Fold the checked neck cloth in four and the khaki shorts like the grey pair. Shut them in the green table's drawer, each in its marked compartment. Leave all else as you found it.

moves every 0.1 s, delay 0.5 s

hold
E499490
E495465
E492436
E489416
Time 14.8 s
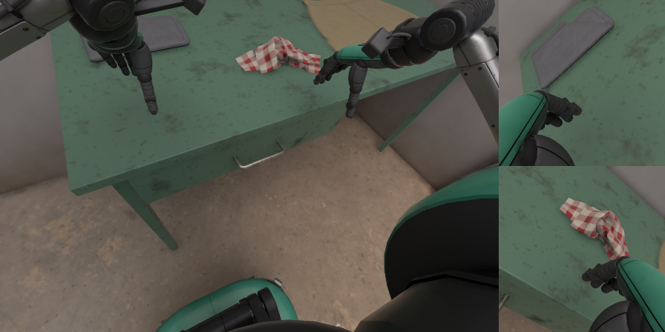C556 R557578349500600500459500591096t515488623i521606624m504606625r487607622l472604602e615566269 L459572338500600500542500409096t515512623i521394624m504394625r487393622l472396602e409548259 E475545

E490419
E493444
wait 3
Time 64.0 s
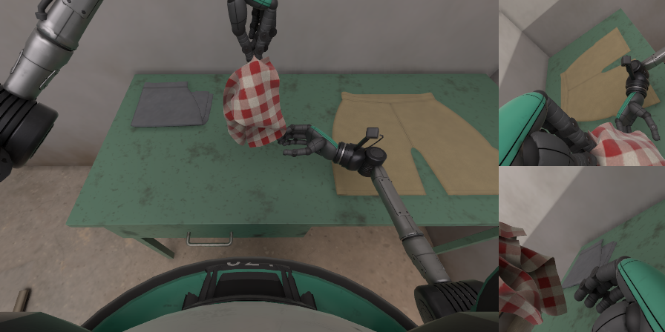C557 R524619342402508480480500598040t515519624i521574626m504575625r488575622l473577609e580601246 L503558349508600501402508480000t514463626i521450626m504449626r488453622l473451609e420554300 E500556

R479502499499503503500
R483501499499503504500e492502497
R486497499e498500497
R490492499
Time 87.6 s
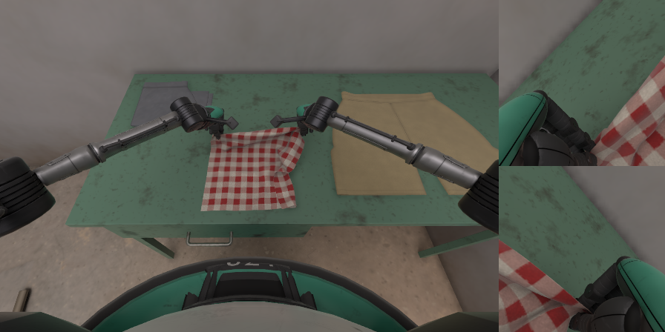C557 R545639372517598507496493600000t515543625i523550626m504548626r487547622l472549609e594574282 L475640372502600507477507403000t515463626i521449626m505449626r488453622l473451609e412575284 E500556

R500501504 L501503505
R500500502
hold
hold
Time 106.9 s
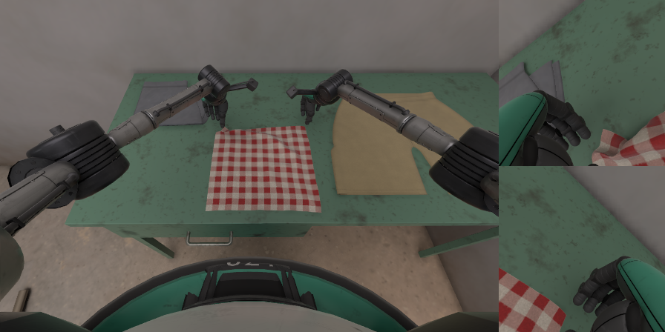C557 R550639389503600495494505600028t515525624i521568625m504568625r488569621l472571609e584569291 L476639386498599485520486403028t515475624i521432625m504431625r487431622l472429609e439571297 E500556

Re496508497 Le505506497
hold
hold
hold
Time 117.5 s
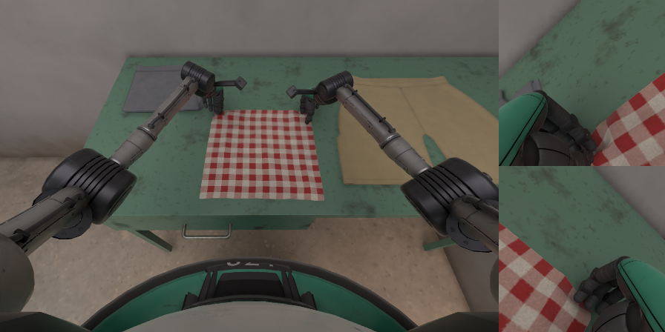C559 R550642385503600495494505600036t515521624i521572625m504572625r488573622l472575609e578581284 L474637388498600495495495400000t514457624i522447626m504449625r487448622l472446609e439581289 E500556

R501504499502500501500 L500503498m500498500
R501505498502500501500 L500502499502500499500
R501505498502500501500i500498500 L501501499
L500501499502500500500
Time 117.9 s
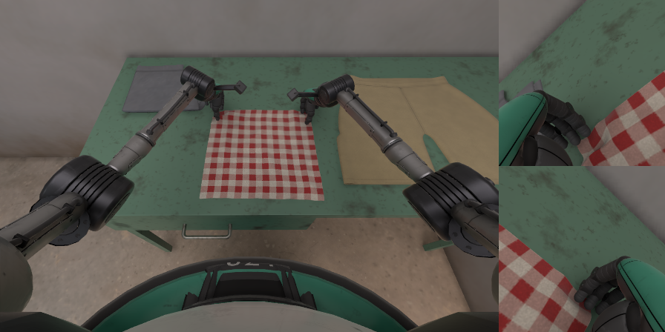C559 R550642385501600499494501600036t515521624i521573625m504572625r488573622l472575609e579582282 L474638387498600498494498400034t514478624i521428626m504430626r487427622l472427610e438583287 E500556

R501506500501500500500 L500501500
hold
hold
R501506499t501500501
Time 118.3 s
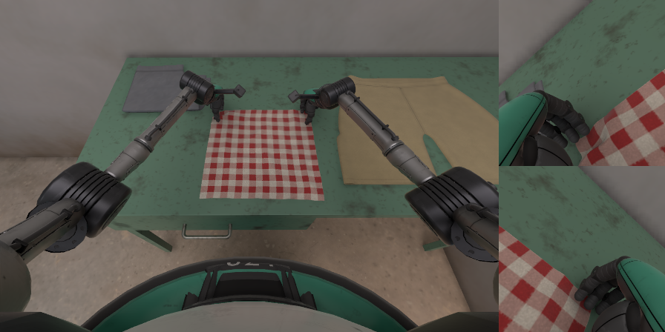C559 R550642385500600502494498600037t514521624i521574625m504572625r488573622l472575609e580583281 L474638386500600502494502400038t515480624i521426625m504427625r487426622l472424609e436584285 E500556

hold
hold
Rt502500500
hold
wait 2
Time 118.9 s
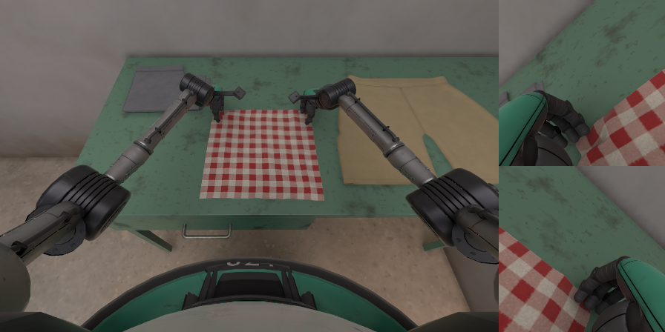C559 R550642385500600503493497600036t514521624i521572625m504572625r488573622l472575609e581583281 L474639386500600504494504400038t515479624i521426625m504426625r487426622l472424609e436585284 E500556

L501501502
Rt502499501
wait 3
Rt501503500i500497500m500497500r500496500l500497500
R500506499501500500500t500506500i500495500m500495500r500494500l500495500
Rm500495500r500494500
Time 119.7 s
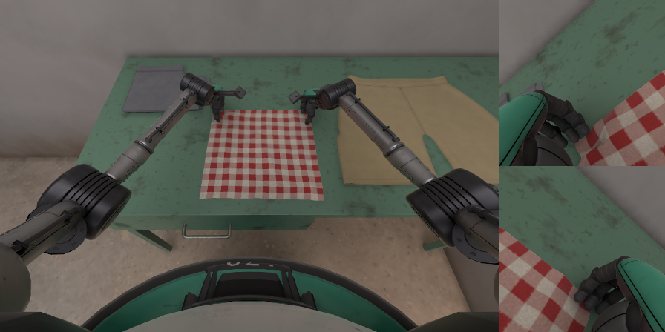C559 R550642385500600503493497600036t515521625i521572625m504572625r488573622l472575609e581583281 L474639387500600504494504400038t515479624i521426625m504426625r487426622l472424609e436585284 E500556

R501506499502500500500t500505500i500495500m500495500r500494499l500495500
Rt501505500i500495500m500495500r500494499l500495500
R501506500502500500500t501505500i500495500m500495500r500494500l500495500
Rt500505500i500495500m500495500l500495500
Rt500504500i500495500m500495500r500495500l500494500
R501506499501501500500t500504500i500495500m500495500r500495500l500494500
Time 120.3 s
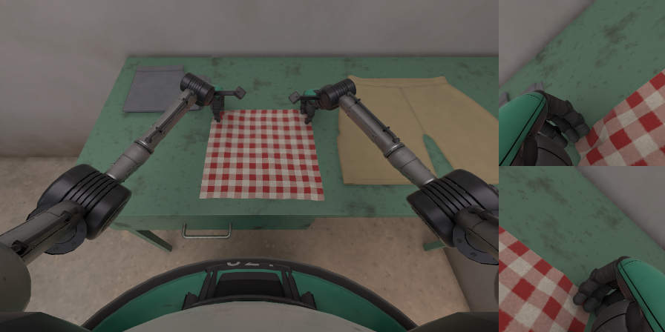C559 R550642385500600504493496600028t514525625i521568625m504567625r488567622l472571609e581583280 L474639387500600504494504400038t515479624i521426625m504426625r487426622l472424609e436585284 E500556

R501506499502501500500t500504500i500495500m500495500r500495500l500494500
R501506499502500500500t500504500i500495500m500495500r500495500l500494500
Rt501504500i500495500m500495500r500495500l501494500
Rt501503501i500494500m500495500r500495500l501494500
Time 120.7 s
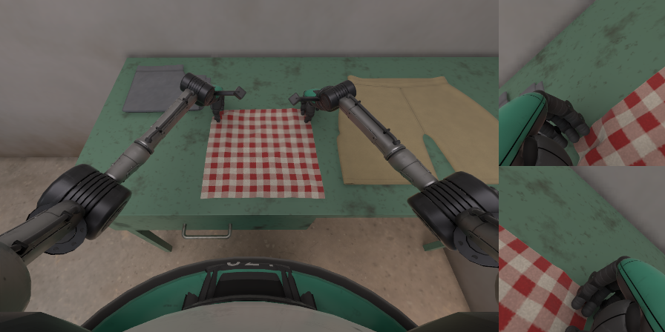C559 R550642385499600506493494600016t515531624i521562625m504561625r488560622l472565609e581584280 L474639387500600504494504400038t515479624i521426625m504426625r487426622l472424609e436585284 E500556

Rt500503501i500494500m500495500r500495500l500494500
Rt500503501i500494499m500495500r500496500
Rt500505500
Rt500506499m500497499
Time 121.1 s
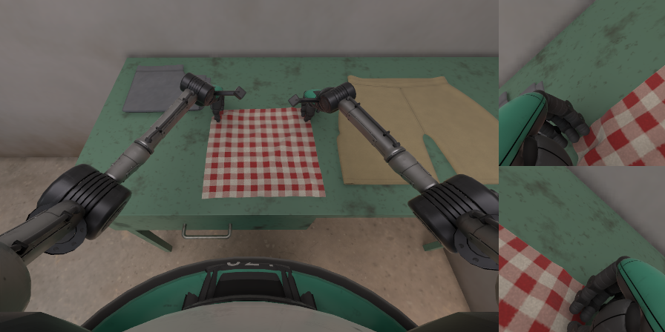C559 R550642385499600508494492599004t514536624i521556626m504555626r488554622l472557609e582584279 L474639387500600504494504400038t515479624i521426625m504426625r487426622l472424609e436585284 E500556

Rm500498499
Rt501508497i499495498m500497498
Rt502512496i499493498m500496498
Rt502513496i499493498m500496498
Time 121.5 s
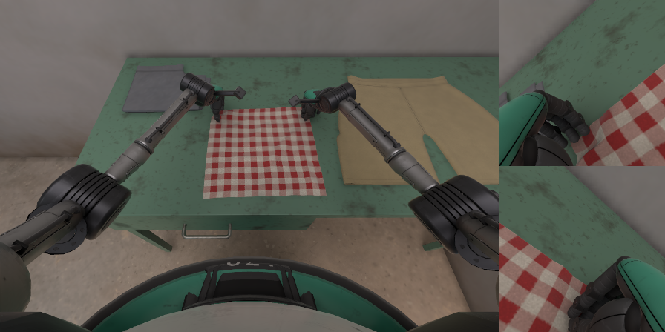C559 R550642385499600508494491599000t515540625i521551626m504549626r488548622l472550610e582584279 L474639387500600504494504400038t515479624i521426625m504426625r487426622l472424609e436585284 E500556

Rt502512496
Ri499492497
Ri499493497
Rt501502498i500501500m500505500r499507501l499506501
Rt501488500i500513502m500513501r499518501l499519501
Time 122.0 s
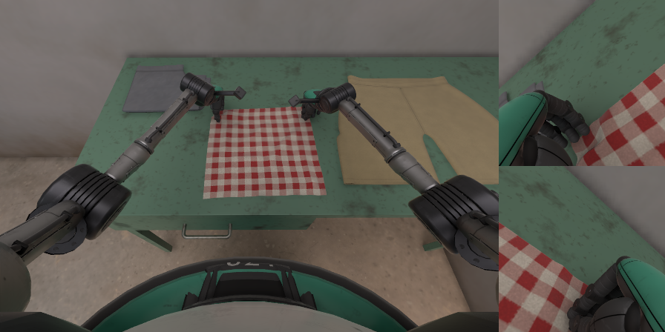C559 R550642385499600509494491599000t514542625i521550625m504548626r488547622l472549610e582584278 L474639387500600504494504400038t515479624i521426625m504426625r487426622l472424609e436585284 E500556

Rt501482500i501521501m500522500r499524500l500525500
R501505500499500499500t501477501i501520501m501516500r500519500
Rt501476501i500518499m501514499r501510499l502509499
R501505499498500500500t500479500i499511498l501503499
R501505499t500482500i499504499m500504500
Ri500500499
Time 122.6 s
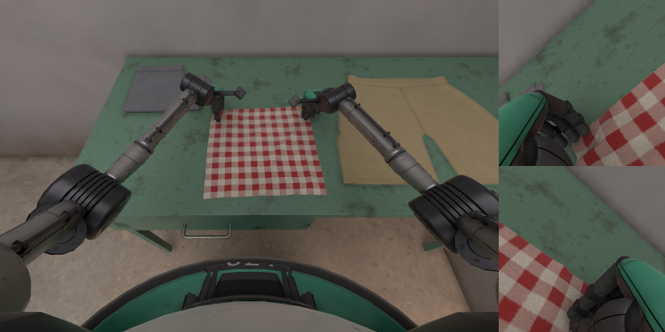C559 R550642385499600509494491599000t514541624i521551626m503553626r487555623l471556611e582585278 L474639387500600504494504400038t515479624i521426625m504426625r487426622l472424609e436585284 E500556

Ri500499500
R501505499499500500500t500494501
Rt500497501
R501504499499500499500t500499502
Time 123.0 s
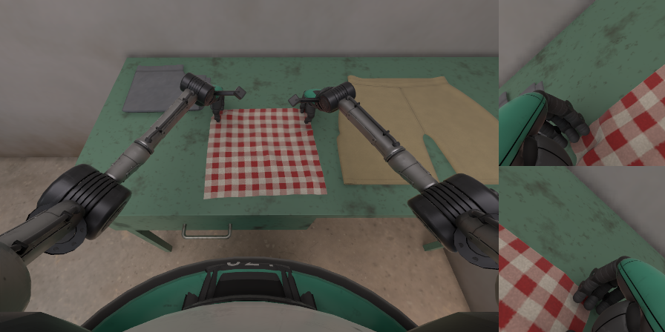C559 R550642386500600508493492599035t515522623i521573626m504572625r487573622l472575610e581584279 L474639387500600504494504400038t515479624i521426625m504426625r487426622l472424609e436585284 E500556

Rt500500502
Rt500501501
R501505499500500500500t500502501
Rt500503500
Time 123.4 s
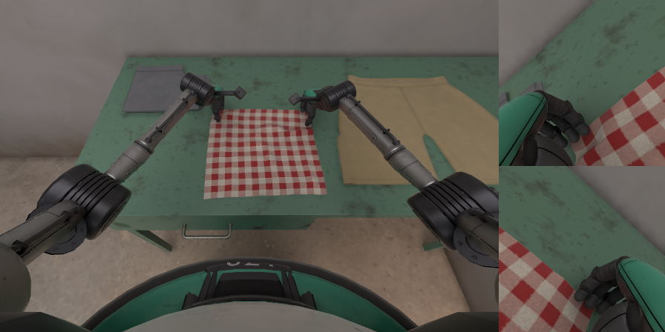C559 R550642386499600506493494600045t515513623i521573625m504574625r488573622l472576609e581584280 L474639387500600504494504400038t515479624i521426625m504426625r487426622l472424609e436585284 E500556

Rt500504500
Rt500505500
R501505500500500500500t500505500
R501505500499500500500t500505500 L500503501499500500500
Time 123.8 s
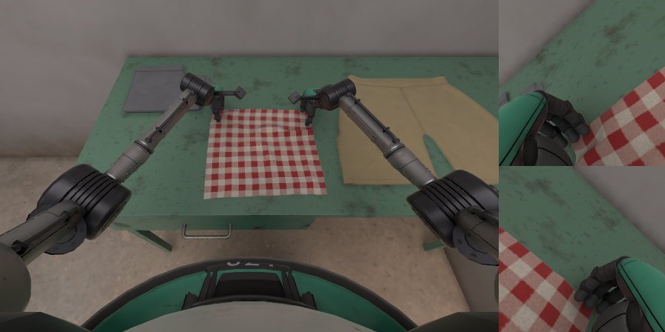C559 R550642386500600505493495600044t515515625i521573625m504574625r488574622l472576609e581583280 L474639387500600504494504400038t515479624i521426625m504426625r487426622l472424609e436585284 E500556

R500506501498500500500t500505500 L499506501498500500500
R500506501497500500500 L499508501497500500500
R501506500497500500500t500504499 L499508500497500500500
R501506500497500499500 L499508500497500500500
R501506500498500499500 L500506501
hold
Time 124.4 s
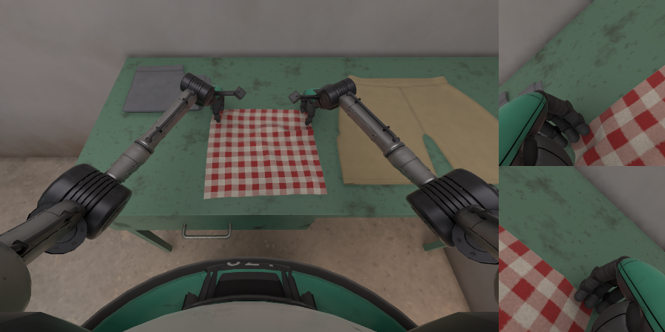C559 R550642386500600503493497600040t515519625i521573625m504574625r488574622l472576609e581583281 L474640387500600503494503400038t515479624i521426625m504426625r487426622l472424609e436585284 E500556

hold
Rt500499500
R501505499500501500500 L499505499500500500500i499499501
R501505499501501500500 L499505499501500500500
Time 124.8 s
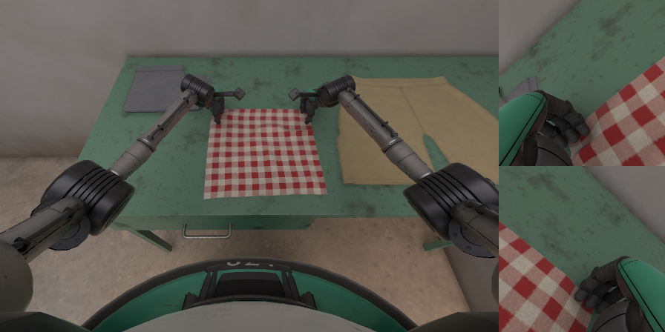C559 R550642386500600499493501600036t515522624i521573625m504573625r488574622l472576609e579582283 L474642387500600499494499400038t515479624i521427625m504427625r487426622l472424609e438584285 E500556

Rt501498501 Lm499498501
Li500499500
Rt501497501 Lt500501500
Rt500496501
Rt500501500i500498500m500497500r500497500l500497500 Lt500498500i500503500m500502500r500503500l500502500
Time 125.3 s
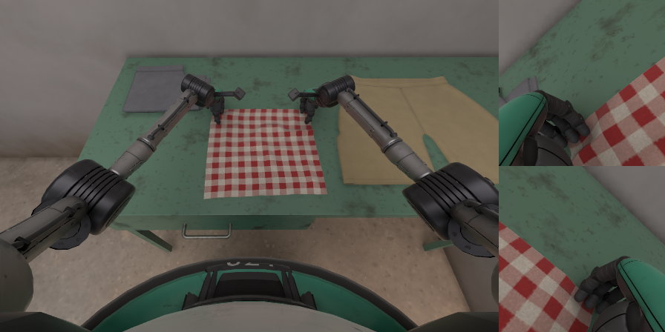C559 R550642386500600500494500600035t515523624i521573625m504573625r488574622l472576609e579582283 L474642387500600500494500400037t515479624i521427625m504427625r487426622l472424609e438584286 E500556

Rt500504500i500492500m500491500r500495500l500495500 Lt500492500i500505500m500505500r500505500l500508500
Ri500493500m500495500r500495500l500495500 Lt500490500i500506500r500505500l500510500
Rt500504500m500495500r500495500l500495500 Lt500496500i500506500m500505500r500505500l500505500
Rt500504500i500496500m500496500r500495500l500495500 Lt500497500i500506500m500505500r500505500l500503500
Lt501500500i500501500m501500500r500506500l500503500
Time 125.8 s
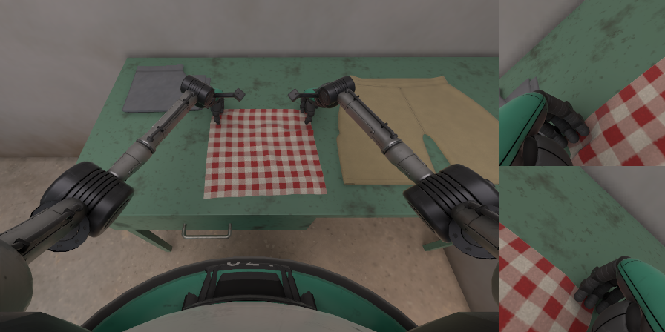C559 R550642386500600501494499600036t515523624i521573625m504574625r488574622l472576609e579582282 L474642387500600501494501400038t515480624i521427626m503427625r487426622l472424609e437584285 E500556

Rt500504500 Lt501493499i500503499m501501500r500505500l500504500
Rt501505499i500497499m500498499r500494500l500494500 Lt501486496i500507498m500503499r500504500l500504500
Rt501511497i500494498m500497499r500494500l500494500 Lt502483495i500509497
Rt502513496i500493498m500496499r500495500l501495500 Lm500503499r500502500
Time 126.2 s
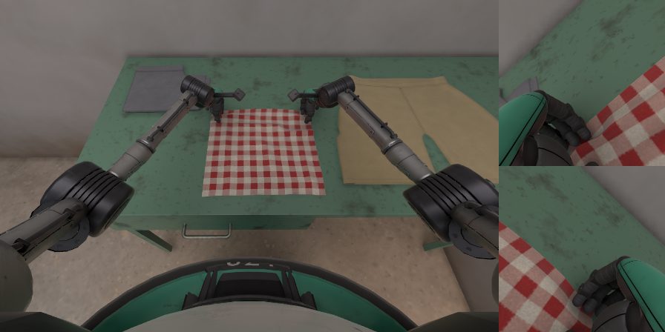C559 R550642386500600501494499600026t515525624i521566625m504567625r488568622l472570609e579582282 L474642387500600501494501400025t515472624i521433626m504432625r487432622l472433609e438584285 E500556

Rt501509498 Lt500496499i500502500l500501500
Rt500503500i500498500r500498500l500498500 Lt500500501m500500501
Rt500498501i500500501 Lt499502501i500499501r500501500l500502500
Rr500498500l500498500 Lt500502501r500502500
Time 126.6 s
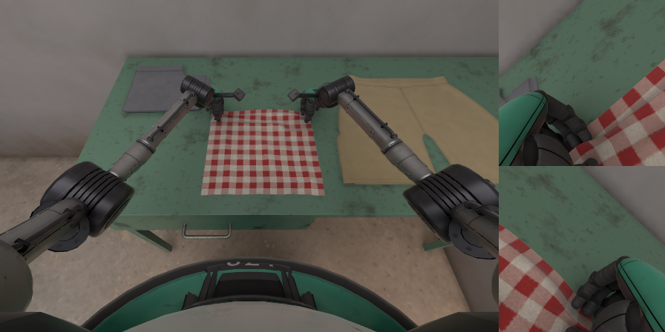C559 R550642386500600501494499600018t515529624i521563625m504563625r488563622l472565609e579582282 L474642387500600501494501400014t515466623i521438625m504436625r487438622l472437609e438584285 E500556

Rt499497502m500499501r500498500l500498500 Lt499504502i500499501r500502500l500502500
Rt499496502i500501501 Lt499505502i500498501r500502500
Rr500498500l500498500 Lm500499501
Rm500499500r500498500l500498500 Lt500504501m500500501r500501500l501501500
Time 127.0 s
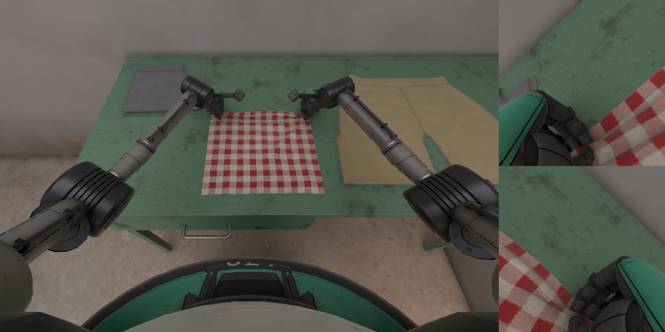C559 R550643386500600501494499600003t516540621i521557623m504559624r488558622l473560609e579582282 L474642386500600501494501400002t516457621i521443623m504439623r487440622l472438609e437584285 E500556

Rr500498500
Rl500499500 Li500498501
Rt500497501 Lt500503501i500498501m500499501
hold
Lr500501500
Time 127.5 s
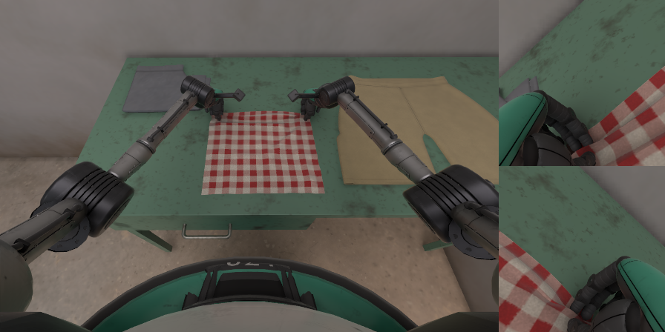C559 R550642386500600501494499600006t516537623i521557625m504558625r488555622l472556609e579582282 L474642387500600501494501400006t515462623i521443624m504439624r487443622l472441609e438584285 E500556

Ll500501500
Rt500501500i500499500m500499500 Lt500498500i500501500m500501500
Rt500507498i500496499m500497499 Lt501492498i500503499m500502500
Rt501513496i500493498m500495499r500499500l500499500 Lt501486495i500506498m500504499
Rt501513496i500493498 Lt501487495i500506498r500501500l500501500
Rt501510496m500497499r500499500l500498500 Lm500502500
Rt501511496i499493498m500497499r500498500 Lm500502500
hold
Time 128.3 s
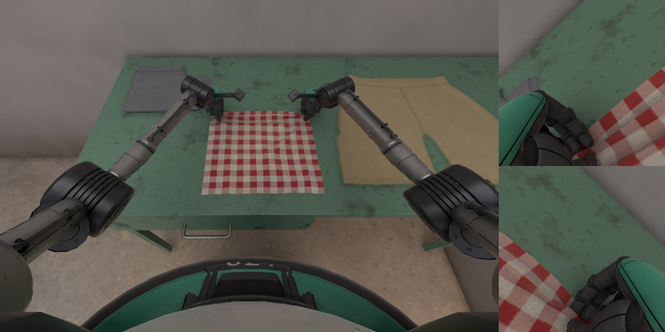C559 R550642386500600501494499600006t516537623i521557625m504558625r488553622l472555609e579582282 L474642387500600501494501400008t515464623i521442625m504439625r487444622l473442609e437584285 E500556

Li500506499r500501500
Rr500499500l501499500 Ll500501500
Rt501512496m500497500 Li500506498m500502499
Ri500493497m500497499 Lt501490497i499507498r500501500l500501500
Ri500492497l500499500
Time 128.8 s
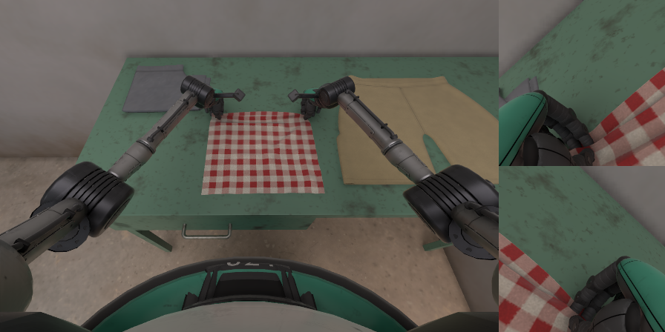C559 R550642386500600501494499600000t515541622i521554624m504553624r488551622l472553609e579582282 L474642387500600501494501400000t516458622i521444624m504443624r487445622l473443609e437584285 E500556

Rr500499500 Lm500502500
L499505500t501489496m500502500r500501500l500501500
Li500508497m500502500
Lm500502500r500501500l500501500
Ll500501500
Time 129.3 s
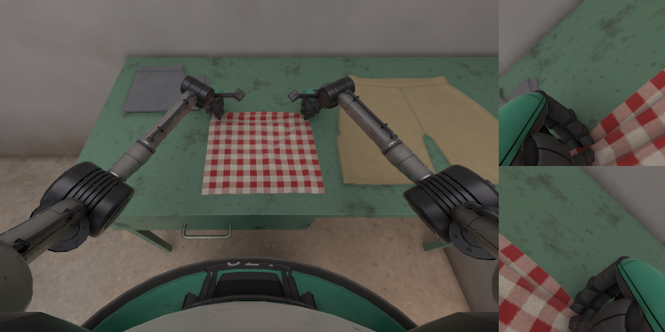C559 R550642386500600501494499600000t515541623i521554625m504552624r488550622l473552609e579582282 L474642387500600501494501400000t516458622i521444625m504443624r487446622l473444609e437584285 E500556

R500502499 L499503499
R500499499 L499499499
R500494499t501512495 L499494499t501488496
R500488499 L500489498m501502499
R500484498 L500485498i499509497r500501500l500501500
R500484498 L500485498m500502499
R500486498 L500486498
R500489499 L500488499t501488495i500510496r500501500
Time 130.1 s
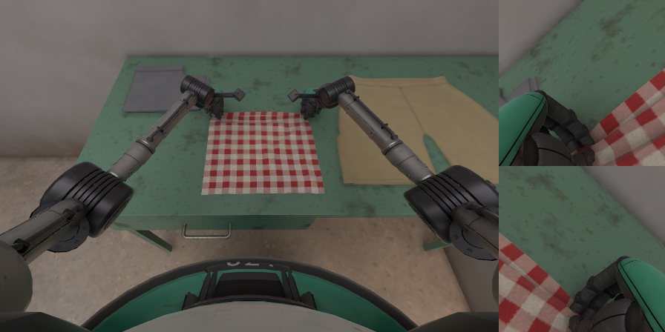C559 R550642385500600501494499600000t515541623i521554625m504552624r488549622l472551609e580583281 L474642386500600501494501400000t516458622i521444625m504445624r487448622l473446609e437585285 E500556

R500492499 L499492499
hold
hold
R500500500
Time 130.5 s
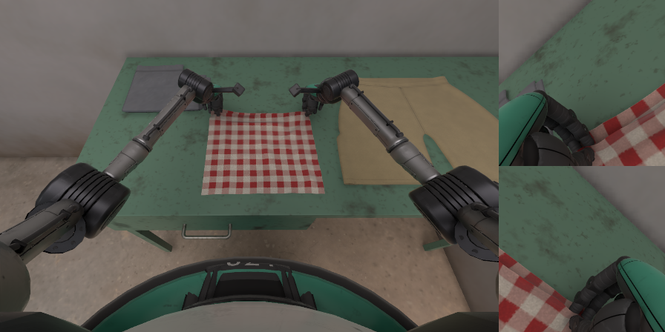C559 R550637385500600501494499600000t515542623i521554625m504553624r488549622l472551609e582582281 L474637386500600501494501400000t516457623i521443625m504446624r487449622l472447609e436585284 E500556

hold
hold
hold
L500499499
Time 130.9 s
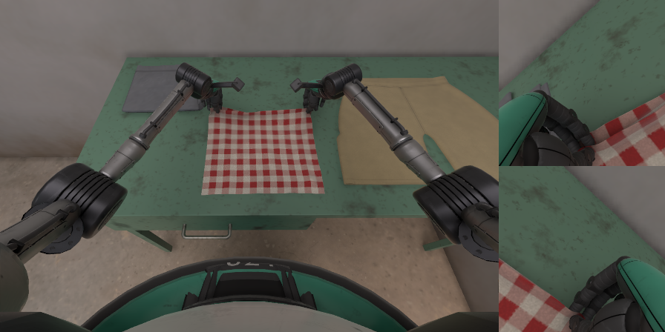C559 R550633384500600501494499600000t515542623i521554625m504553624r488549622l472551609e583582281 L474633385500600500494500400000t516457623i522443625m504446624r487449622l473447609e435584284 E500556

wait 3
R500496498 L500497498
R500493495 L500493495
R500488492 L500488492e491501498
R500485489 L500485489
R500482485 L500482485
